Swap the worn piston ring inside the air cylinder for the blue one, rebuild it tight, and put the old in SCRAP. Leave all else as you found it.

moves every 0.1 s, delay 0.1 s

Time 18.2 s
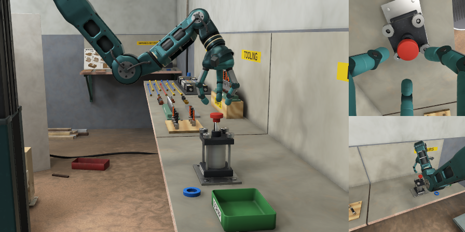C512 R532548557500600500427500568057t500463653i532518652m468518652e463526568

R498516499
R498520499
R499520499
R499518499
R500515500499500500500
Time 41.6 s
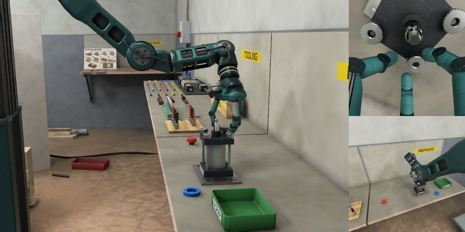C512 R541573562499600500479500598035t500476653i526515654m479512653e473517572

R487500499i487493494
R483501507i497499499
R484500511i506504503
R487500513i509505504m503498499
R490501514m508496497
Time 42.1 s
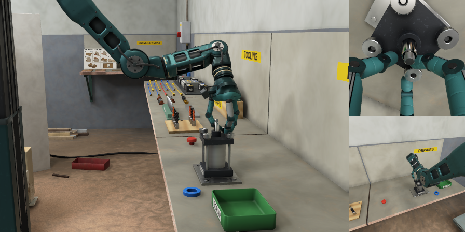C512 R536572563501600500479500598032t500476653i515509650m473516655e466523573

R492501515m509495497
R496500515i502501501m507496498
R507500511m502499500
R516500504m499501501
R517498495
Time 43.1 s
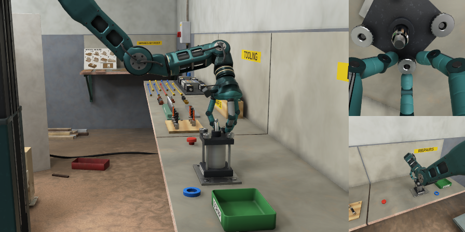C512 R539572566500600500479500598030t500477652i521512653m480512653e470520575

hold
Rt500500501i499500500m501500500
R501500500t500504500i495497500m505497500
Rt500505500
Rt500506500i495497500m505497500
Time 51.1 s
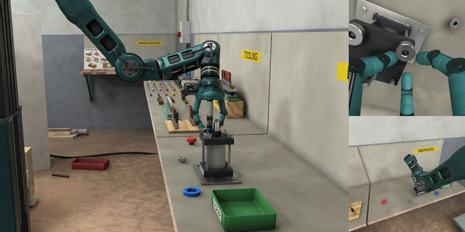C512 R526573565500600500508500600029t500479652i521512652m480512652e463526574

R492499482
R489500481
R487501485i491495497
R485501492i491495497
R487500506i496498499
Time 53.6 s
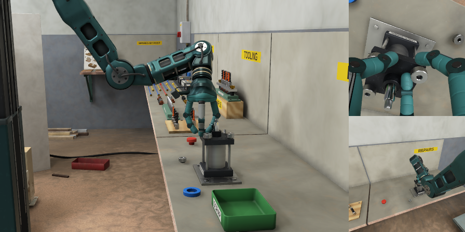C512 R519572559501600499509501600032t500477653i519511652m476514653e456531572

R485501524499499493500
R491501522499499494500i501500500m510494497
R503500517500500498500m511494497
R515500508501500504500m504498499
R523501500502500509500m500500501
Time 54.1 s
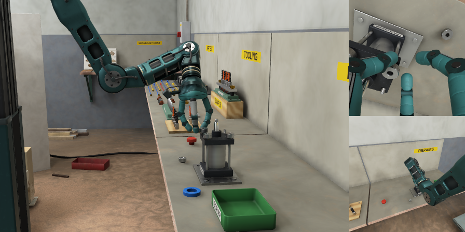C512 R517572570509600498508502600030t500476653i520512653m481511652e453532575

R527500498502500507500m498501501
R532499499
R522501496t500510497
R507501490t500510497
R497499485t500504499
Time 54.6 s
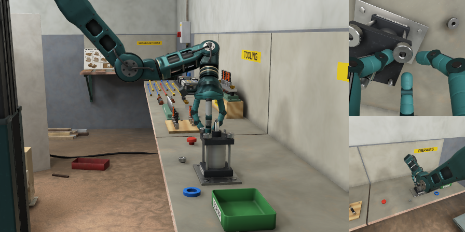C512 R527573566500600500508500600031t500476653i521512653m480512653e463525574

R494498483t500499500
R496499486
Ri495497498
Ri492495497
Ri489494497
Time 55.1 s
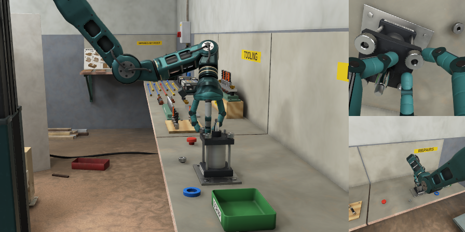C512 R525572562500600500508500600037t500477652i529517655m480512653e462526573

R501500497i487492496
R497500492i485491495
R492500487i484491495
R488500487i484491494
R486500492i485492494
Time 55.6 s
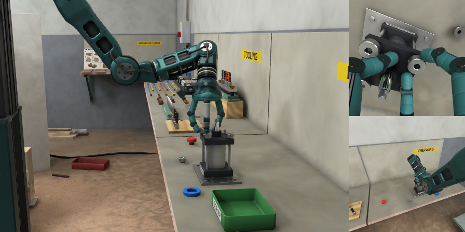C512 R522572559500600500508500600032t500477652i523513653m480512653e459529571

R487500504i493496497
R489500516i504502502
R488501523499499497500t500499500i508505503
R484502526499499493500i508505503
R490501523499499494500i505503502m510494497
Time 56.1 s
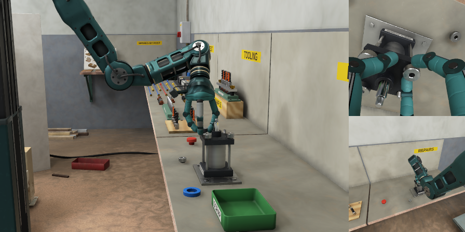C512 R518573564505600499508501600034t500476652i517510651m472516655e451533573

R503499517m509495496
R516500506501500504500m503498499
R523501498502500509500m499500500
R527500498501500507500t500500501
R532499500
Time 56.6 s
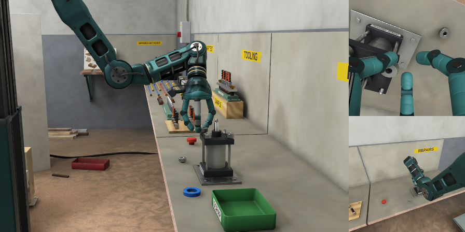C512 R519572568500600499509501600034t500470653i520512652m481511652e460527575

R521501497t500510498
R506501489t500510497
R497499484t500504499
R493498482t500499500
R491499481
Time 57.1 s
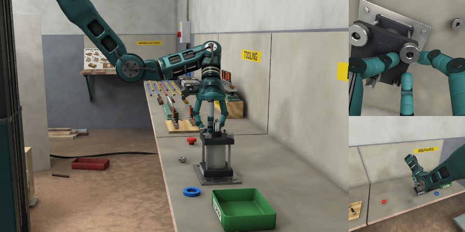C512 R526572564500600500508500600032t500479652i524514654m480512652e463526573

R490500481500500500500i494497498
R488501486i492495497
R486501493i492495497
R486500506i497498499
R488500517500500499500i500500501
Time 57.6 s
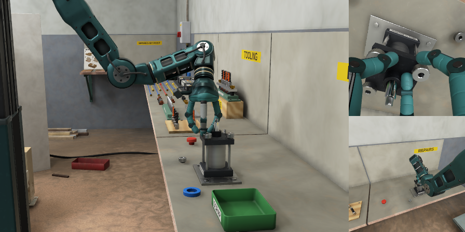C512 R519573558500600500508500600030t500477652i519511652m479512652e456530571

R488501523500499496500
R485501524499499493500m507496498
R491500522498499494500i501500500m510494497
R503500517500500498500m510494497
R516500507501500505500m503498499
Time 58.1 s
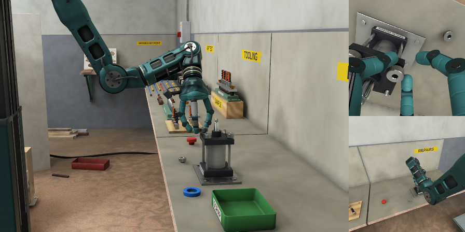C512 R516572569509600498508502600031t500477652i520512653m479512652e451533575

R523501499502500509500m499500500
R527500498501500506500m498501501
R532499499501499500500
R524501496
R508502489t500510497
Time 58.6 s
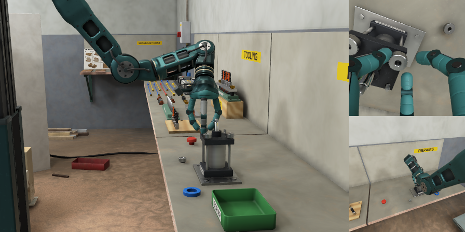C512 R526572567500600500509500600034t500471654i521512653m480512652e464525575

R497499484t500504499
R493497483t500499501
R492498482
R491500482t500498501i494497498
R489501487i492495497
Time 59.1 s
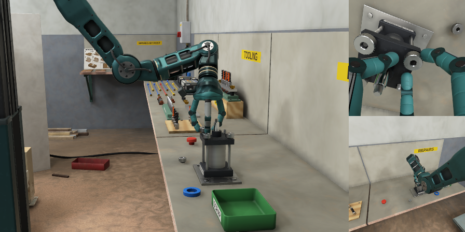C512 R523572561500600500508500600035t500477653i526515654m480512653e460528571

R486501494t500499500i493496497
R486500506i497499499
R490500516i501500501
R501499518
R508499514m507496498
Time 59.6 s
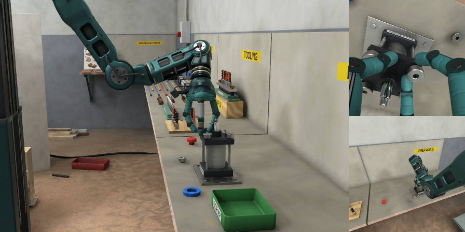C512 R519572562501600500508500600036t500476653i520511652m473516655e457530573

R509499507m508496497
Rm503498499
Rm501500500
hold
Rt500503500i497498500m502499501
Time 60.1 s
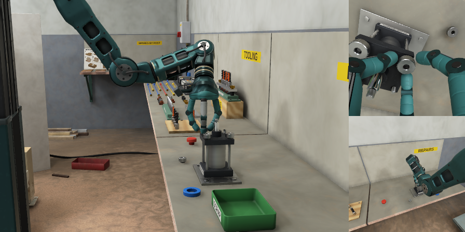C512 R522572564500600500508500600030t500476653i520512653m480511652e459528573

Rt500505500i495497500m504497500
Rt500505500m505497500
Rt500505500i495497500m505497500
Rt500501499i498499499m501499499
Rt500505498i493496497m506496497
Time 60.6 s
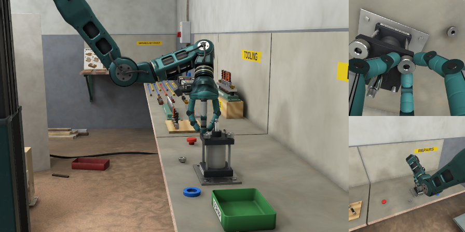C512 R522572564500600500508500600022t500480653i517510654m483510654e459528573

R500500500t500509495i488493493m512493493
Rt500512495i485491492m515491492
Ri486492492
hold
hold
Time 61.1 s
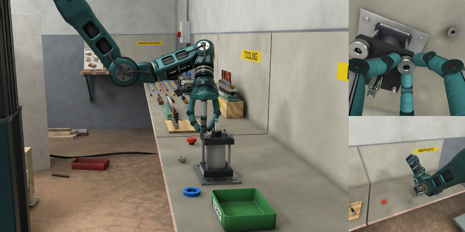C512 R522572564500600500508500600020t500481652i515509652m484509652e459528573

R500493500499500497500
R499487501498500493500
R498485503498499491500
R496488507498498492500
R494498516499497495500
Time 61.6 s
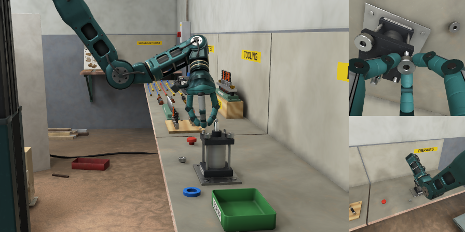C512 R521566565511599497507502600020t500481652i515509652m484509652e455531574

R492512526500497499500
R490523532501497504500
R489530535502496508500
R489533535502496509500
R490535533501496508500
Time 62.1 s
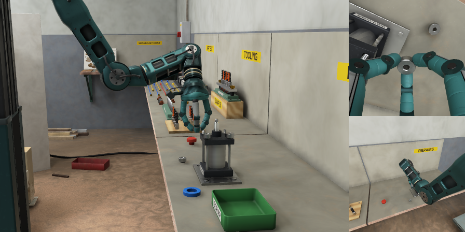C512 R516579582504600499500501600020t500481652i515509652m484509652e452532580

R491539528500496504500
R492542523500496501500
R494541516501497500500
R497537510501497500500
R499528504
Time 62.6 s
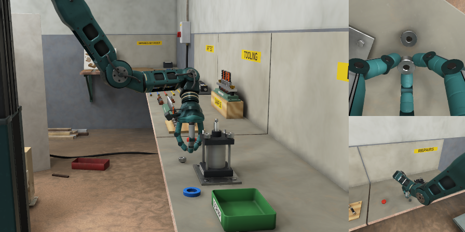C512 R513600593500600499493500600020t500481652i515509652m484509652e452531585

R500518501
R500508500
R500502500500499500500
hold
hold
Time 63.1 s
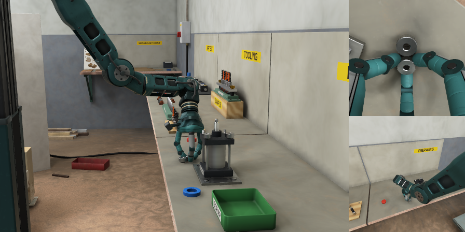C512 R512605594500600500492500600020t500481652i515509652m484509652e453530586

Rt500508496i490494495m510494495
Rt500503499i496498499m504498499
R500500499t500499500i501500500m499500500
Rt500499500m499501500
Rt500498500i501501500m498501500
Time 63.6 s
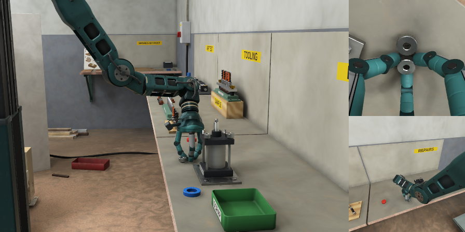C512 R513605594500600500492500600023t500480653i517510653m483510653e453530585

Rt500498500i502501500m498501500
Rt500496500i503502500m497502500
Rt500498500
hold
hold
hold
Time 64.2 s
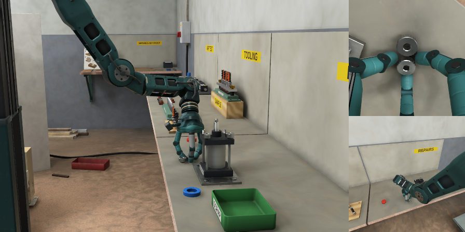C512 R513605593499600500492500600030t500476653i520511653m479512653e453530585

hold
R500497500i501500500
R500487500500497499500
R500476499500494499500
R500464495500488500500
R502457490500483501500
R504456484500481501500
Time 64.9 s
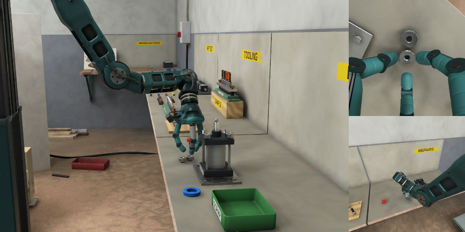C512 R513592592500600500479500598031t500476653i521512653m479512653e448533583

R506458478500481500500
R507462471500480500500
R509466465500480500500
R510469459500481500500
R511472455500482500500
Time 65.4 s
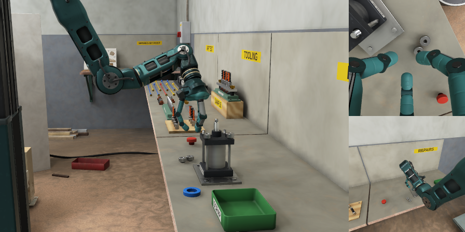C512 R516572578500600500446500584031t500476653i521512653m479512653e446535575

R512477452499481500500
R512483453499481500500
R510492458500481500500
R508501466500481500500
R506512475500481500500
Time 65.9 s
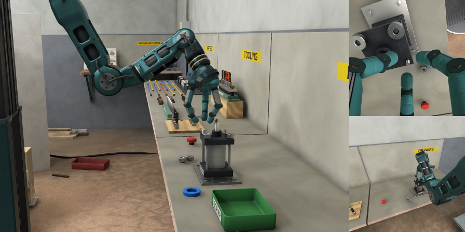C512 R522563554500600500421500561031t500476653i521512653m479512653e449535565

R504520483500482500500
R502522491499486500500
R500519496499490499500
R500511499500495499500
hold
